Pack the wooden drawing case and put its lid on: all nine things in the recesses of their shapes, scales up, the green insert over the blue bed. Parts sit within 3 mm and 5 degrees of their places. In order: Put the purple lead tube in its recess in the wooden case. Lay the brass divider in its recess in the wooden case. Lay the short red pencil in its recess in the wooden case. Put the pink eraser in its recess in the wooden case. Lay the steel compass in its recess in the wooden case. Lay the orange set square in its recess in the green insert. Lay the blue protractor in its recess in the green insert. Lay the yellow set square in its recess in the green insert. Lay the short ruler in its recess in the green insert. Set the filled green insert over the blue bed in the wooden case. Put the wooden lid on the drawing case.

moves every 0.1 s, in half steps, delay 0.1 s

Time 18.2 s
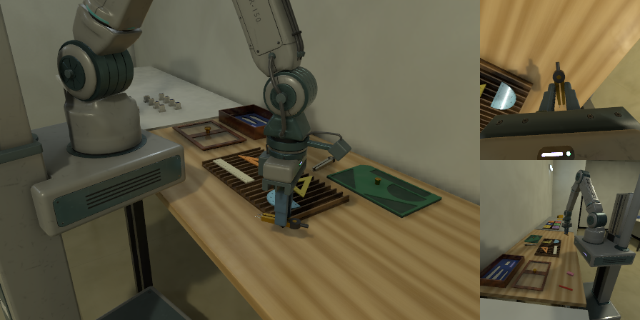C524 R523590394501600500466500406017e483454411

R492500628500458500500
R490500627500456500500
R490500627500454500500
R491500625502452501500
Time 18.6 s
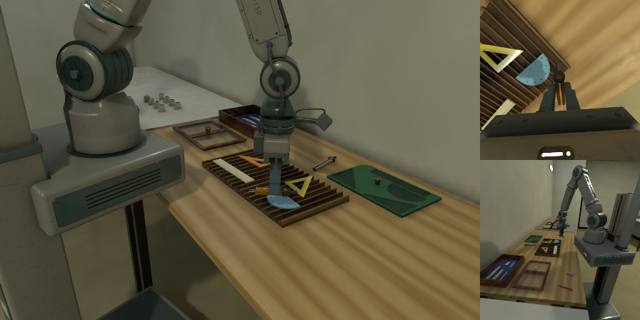C524 R521590420500600500495500400017e483451424

R491502625502450501500
R491500625500448500500
R491500625500448500500
R491500625500448500500
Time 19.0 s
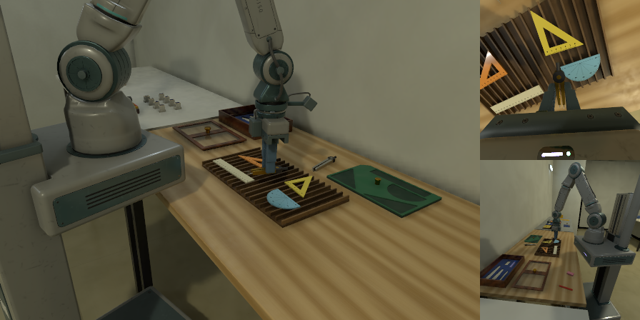C524 R519590446500600500530500405017e483451437

R493500624500446500500
R493500624500446500500
R493500624500446500500
R491500622502446501500
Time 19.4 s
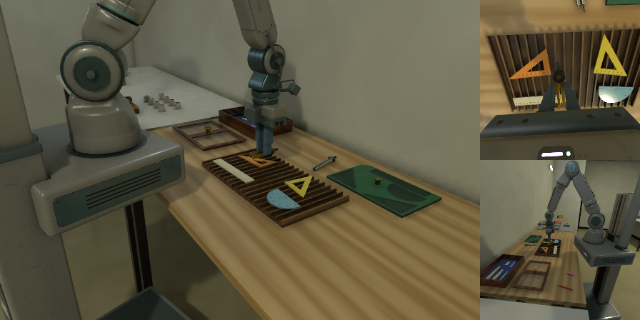C524 R517590471500600499563499422017e484452449

R491500625502446501500
R491498625501446498500
R491500625501446498500
R493500624500446500500e519532546
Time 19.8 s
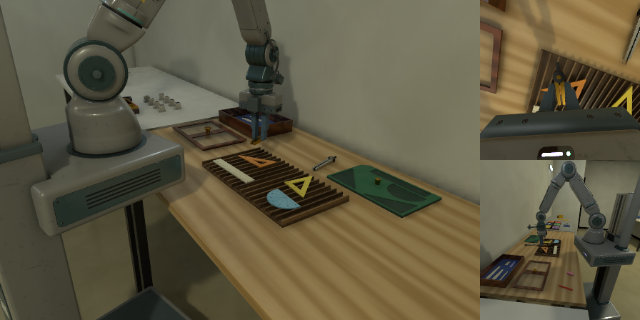C524 R515590497500600500588500452017e485456460

R493500624500448500500
R493498627500450500500
R490498627500450500500
R492500628500452500500
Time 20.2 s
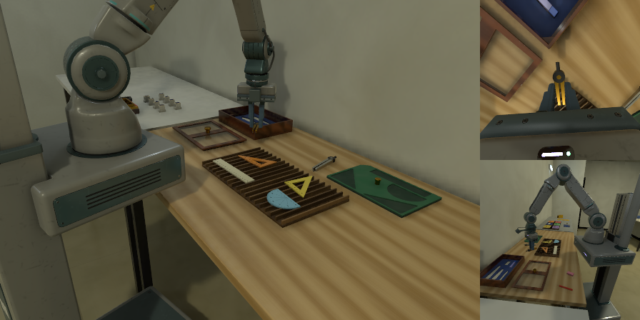C524 R513590522500600499599500487017e489463471

R493500627502454501500
R492500628503456500500
R490500627501458498500
R490500630501460498500
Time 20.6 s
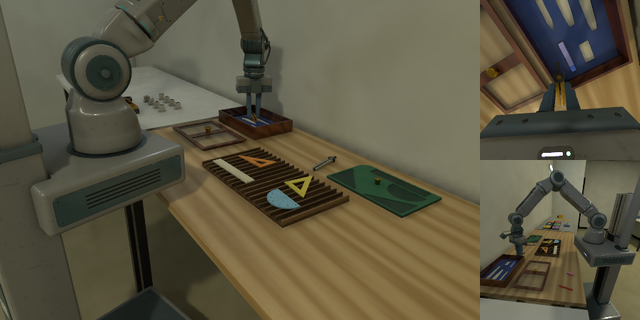C524 R511590548499600500598501520017e491475483

R492504628500464500500
R491520620500468500500
R493538605501472498500
R495550570501480498500
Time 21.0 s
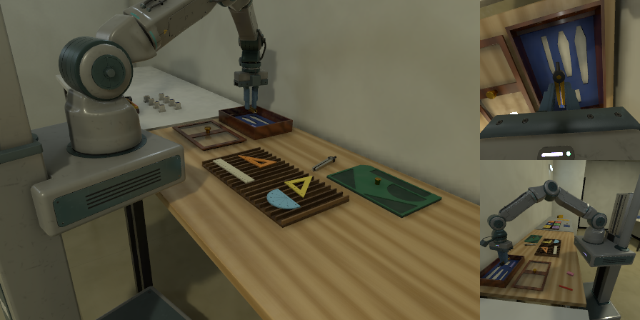C524 R509591574500600499589501545017e490491499

R498548536503486500500
R502536510
R503520503
R502508501
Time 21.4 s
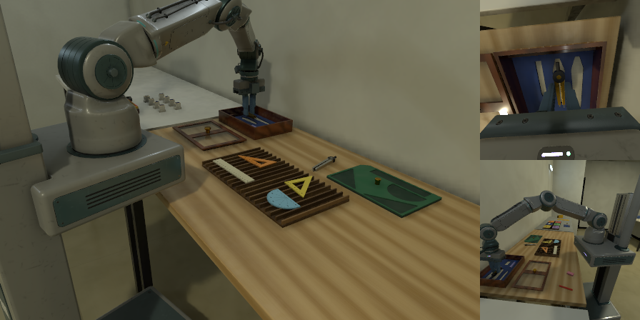C524 R508601584500600500584500555017e488504506

hold
hold
R498508499
R496516499
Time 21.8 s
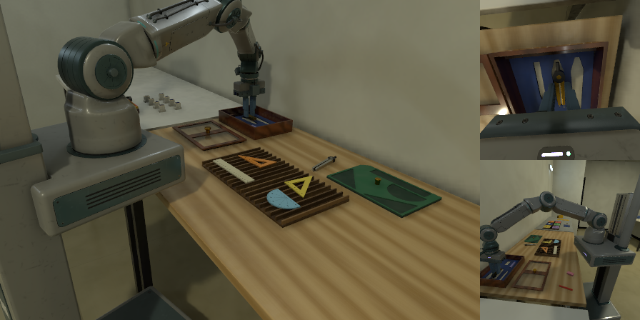C524 R508602584500600500584500555017e488504506

R496518499
R499512502
hold
R500502500
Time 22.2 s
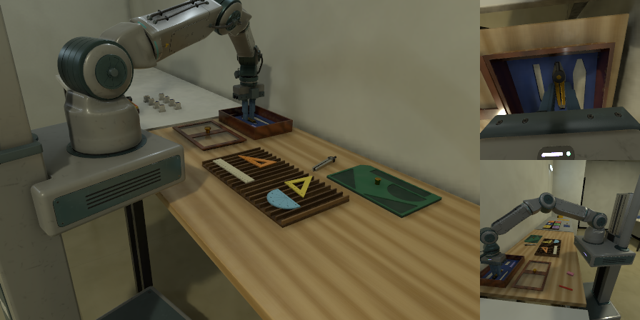C524 R508605584500600500584500555017e488506507

hold
hold
R500500500498500499510
R500500500498500499506
R500500500500500500500
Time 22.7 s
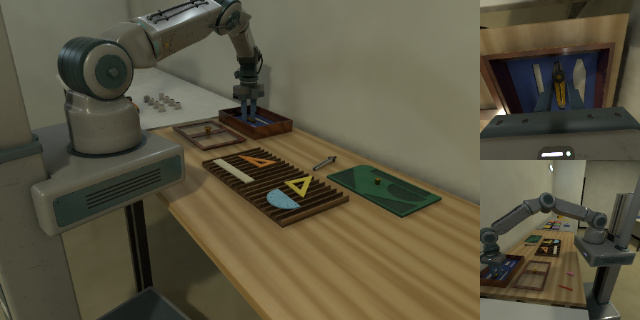C524 R508605584500600500584500555027e488506507

hold
R500496500
R500488500
R494472498500506500500
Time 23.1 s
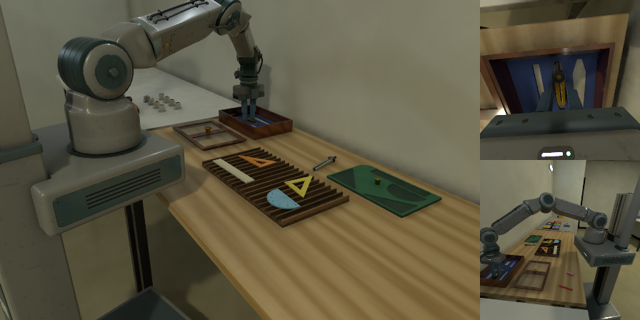C524 R508605584500600500584500555023e488506507

R488450492500514500500
R466440481500524500500
R435444465500536500500e481412473
R409462449500548500500e470406471
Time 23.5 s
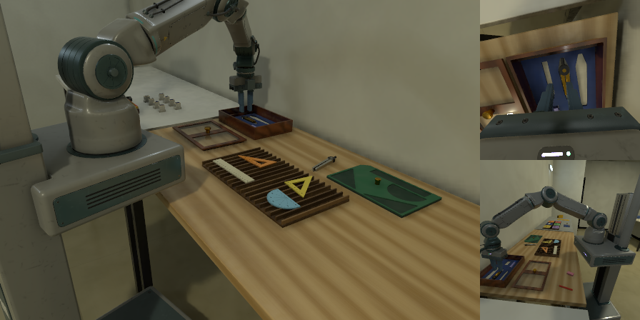C524 R503595581500600500590500544023e486498505

R398480443500556500500
R398494443500562500500
R399498446500564500500
R400500447500566500500
